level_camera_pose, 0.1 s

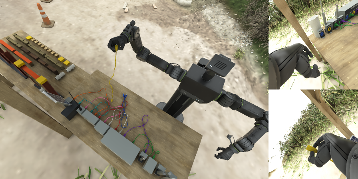R -49 445 497, 10 -2 -99, -99 0 -10, 3, tips 14 28 89, 15 49 91, 6 38 53, -8 36 47, -18 35 43. L 706 1009 99, -20 97 16, 63 0 78, 16, tips 14 -20 90, 14 -59 92, 5 -36 62, -8 -34 55, -18 -33 50. Base. Camera 1182, 8 85 52, 100 -9 0
R488611374510498401401500490003t500500500i500500500m500500500r500500500l500500500 L676752275480597516563500578016t500500500i500500500m500500500r500500500l500500500 B500500500

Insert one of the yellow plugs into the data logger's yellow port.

R493627365511520403401500489000t503521487i505480486 L676752275480597516563500578015
